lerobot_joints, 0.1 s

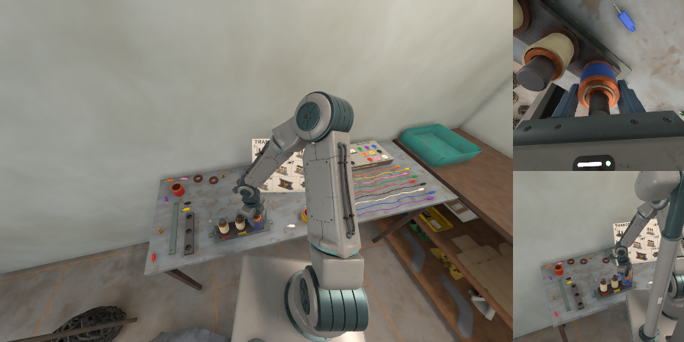R joints -6 43 35 128 -53 35 20, 355 195 84, -7 -14 -99, 90 -45 0, 57. Torso joints 601. Base. Head 6 49. Camera 1 158 810, 66 7 -75, 10 -99 0
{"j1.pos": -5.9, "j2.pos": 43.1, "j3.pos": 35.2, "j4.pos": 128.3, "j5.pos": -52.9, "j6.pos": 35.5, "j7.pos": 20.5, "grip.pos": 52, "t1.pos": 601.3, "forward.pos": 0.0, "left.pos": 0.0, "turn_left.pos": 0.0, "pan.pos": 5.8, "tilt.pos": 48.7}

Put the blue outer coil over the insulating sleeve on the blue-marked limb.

{"j1.pos": -5.9, "j2.pos": 43.2, "j3.pos": 35.1, "j4.pos": 128.2, "j5.pos": -52.9, "j6.pos": 35.5, "j7.pos": 20.5, "grip.pos": 71, "t1.pos": 601.5, "forward.pos": 0.0, "left.pos": 0.0, "turn_left.pos": 0.0, "pan.pos": 5.9, "tilt.pos": 48.7}
